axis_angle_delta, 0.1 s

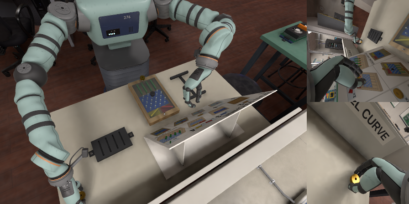R 761 -322 15, 0 0 -100, 100 -1 0, 28, tips 13 19 105, 17 59 106, 3 59 106. L 650 124 225, 46 12 -88, -26 96 0, 14, tips 12 -26 105, 18 -52 105, 4 -52 105. Base. Camera 868 -126 653, -51 23 -83, 35 93 4

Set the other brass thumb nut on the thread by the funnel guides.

right gripper: 0.7; thumb: 0.0 0.4 0.0; index: 0.0 -0.6 0.0; middle: 0.0 -0.7 0.0
left position: 0.0 0.0 0.0; gripper: 1.3; thumb: 0.0 0.0 0.0; index: 0.0 0.0 0.0; middle: 0.0 0.0 0.0
base: 0.0 0.0 0.0
